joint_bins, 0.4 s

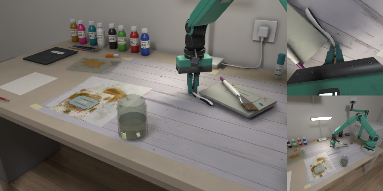R joints 33 43 91 46 19, 437 -278 12, 0 0 -100, 78 63 0, 7. Camera 80 557 448, 50 -74 -45, -84 -54 -3

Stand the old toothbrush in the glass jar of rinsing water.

119 125 128 131 137 0
